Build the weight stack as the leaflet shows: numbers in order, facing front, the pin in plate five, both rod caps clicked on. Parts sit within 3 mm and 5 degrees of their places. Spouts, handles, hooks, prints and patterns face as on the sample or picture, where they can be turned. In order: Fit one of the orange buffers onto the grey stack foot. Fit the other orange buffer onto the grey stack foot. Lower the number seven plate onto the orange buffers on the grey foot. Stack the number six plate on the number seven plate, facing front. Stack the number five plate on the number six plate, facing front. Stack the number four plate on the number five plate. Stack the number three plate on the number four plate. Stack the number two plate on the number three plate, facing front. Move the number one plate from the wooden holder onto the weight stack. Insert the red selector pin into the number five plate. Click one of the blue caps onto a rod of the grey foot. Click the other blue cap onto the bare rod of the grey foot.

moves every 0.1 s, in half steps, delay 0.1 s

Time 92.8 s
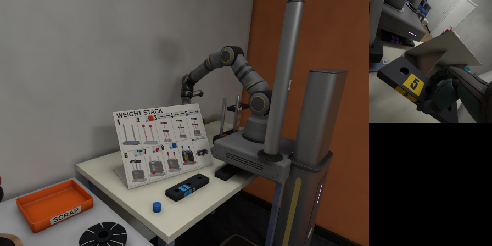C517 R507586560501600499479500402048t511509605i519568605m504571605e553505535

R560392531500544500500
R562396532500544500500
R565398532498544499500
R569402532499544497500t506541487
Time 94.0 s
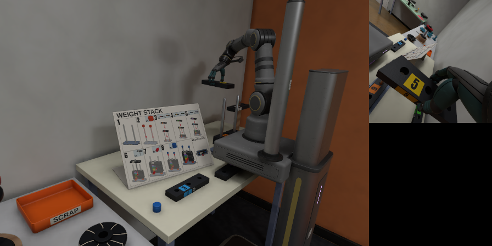C517 R547539577501600498413500450048t511509605i519568605m505572606e580487517

R583468523498546499500
R577476522498546499500
R575482521501544498500
R572488517501544498500t506541487
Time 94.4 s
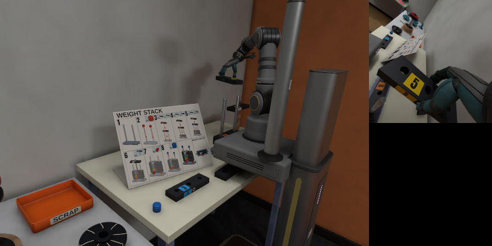C517 R562535581501600497403500477048t512509605i519568605m505571606e584486514

R569492518498544499500
R566494516498544499500
R563498517498544499500
R561500516500544500500
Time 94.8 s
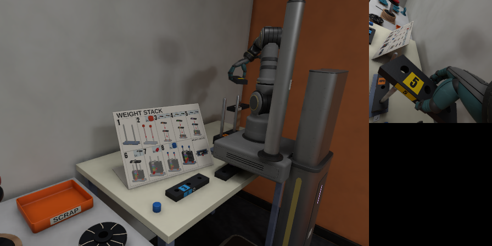C517 R575535584500600496400500505048t515508605i519568605m504571606e587485511

R561502516500544500500
R560502515500544500500
R558504514498544499500
R557506516498544499500
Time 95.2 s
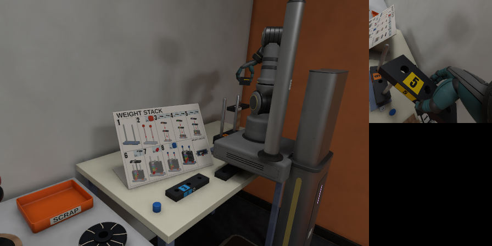C517 R586536587499600496405500532048t515508605i519568605m504571606e588485509

R558508514498544499500
R557508516500544500500t502541486
R553508514500542500500
R545508512500536500500
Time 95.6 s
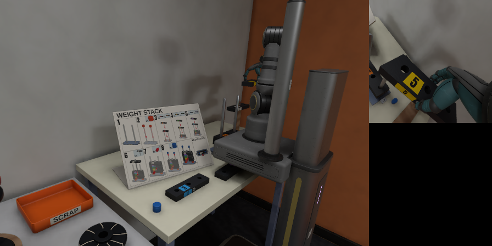C517 R597539590498600496418500557048t515508605i519568605m504571606e589485508

R538508509500528500500
R529508506500520500500
R518508505500514500500
R508504502
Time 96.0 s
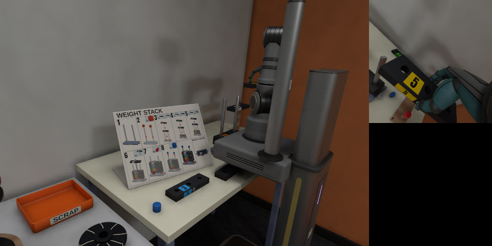C517 R603542592497600496429500570048t515509604i519568605m504571606e590485508

hold
hold
hold
hold
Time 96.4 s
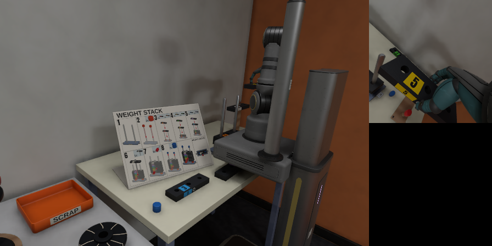C517 R604543592497600497430500572048t515509604i519568605m504571606e590485508

hold
R496492500
Rt501541487
hold
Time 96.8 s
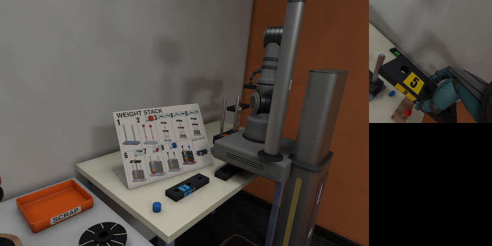C517 R604542592497600497430500572048t515509604i519568605m504571606e590485508

hold
B500501500
B501507500
B502520500
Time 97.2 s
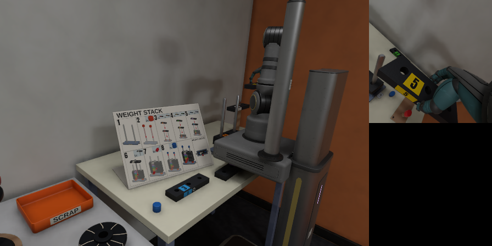C517 R604542592497600496430500572048t512509604i519568605m504571606e590485508

B504534500
B506546500
Rt506541487i498472493 B507555500
R496492498 B507561500
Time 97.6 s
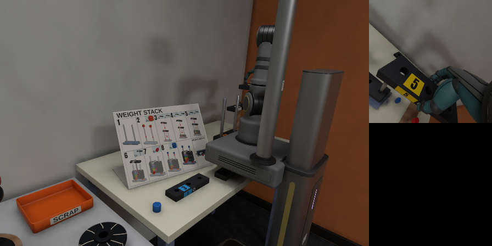C517 R592542582497600496430500572048t511509604i519568605m504571606e580485500

B507562500
B507559500
B506553500
B505545500
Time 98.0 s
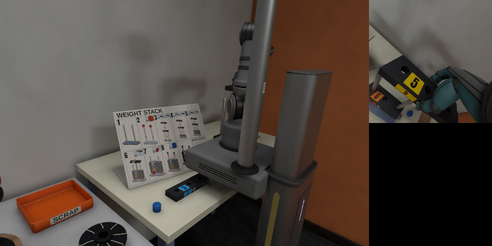C517 R572542565497600497430500572048t514509605i518568605m504571606e560485483

B504533500
B502519500
hold
hold
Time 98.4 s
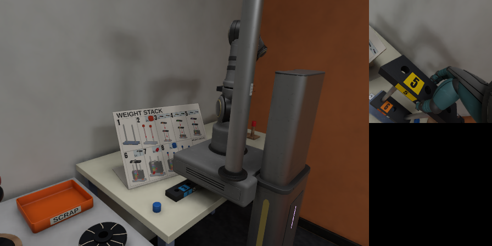C517 R562542557497600497430500572048t514509605i518568605m504571606e549485473

hold
hold
hold
R500500500
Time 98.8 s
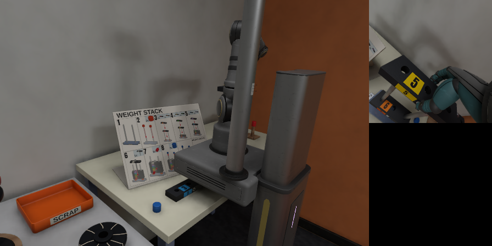C517 R563542557497600496430500572048t514509605i518568605m504571606e549485473

R503512504
R502524505
R502530505
R500528504
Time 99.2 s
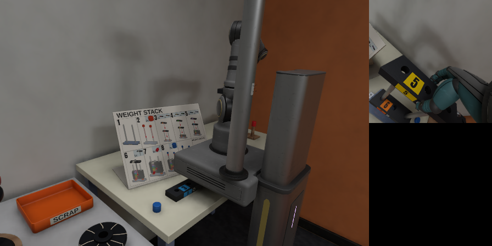C517 R563546558497600496430500572048t514509605i518568605m504571606e549485475

R501522503
R500518500
R500514500
R500518500
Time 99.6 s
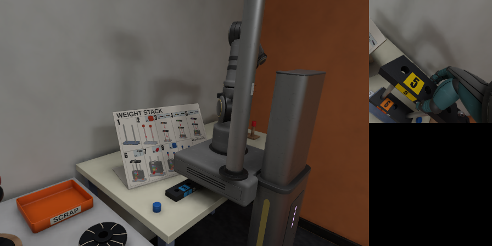C517 R563551558497600496430500572048t514509605i518568605m504571606e549485477

R498524499
R498534499
R498540499
R500544500
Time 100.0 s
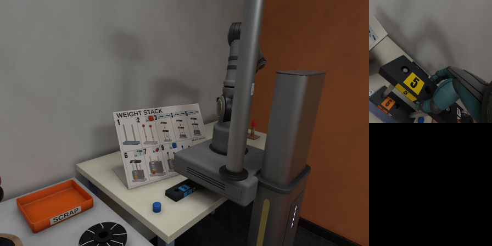C517 R563557558497600496430500572048t514509605i518568605m504571606e549486479

R500546500
R498548499
R498548499
R498546499
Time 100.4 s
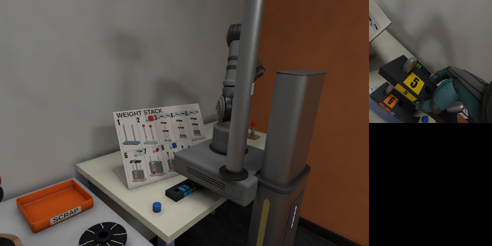C517 R564567558497600496430500572048t514509605i518568605m504571606e548486483

R500546500
R498546499
R498546499
R498546499501500503500
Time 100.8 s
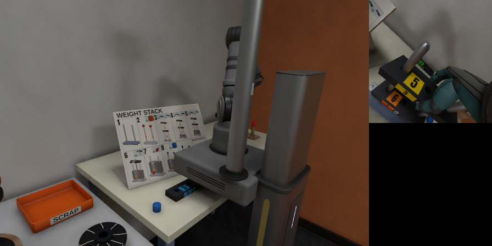C517 R563577558497600497430500572048t514509605i518568605m504571606e549488488

R500546500
R500548500
R497548501
R498548499
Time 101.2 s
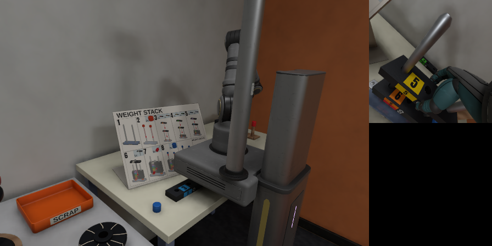C517 R563587558496600497430499572048t514509605i518568605m504571606e549491494

R498546499
R498546499
R500546500
R500542500
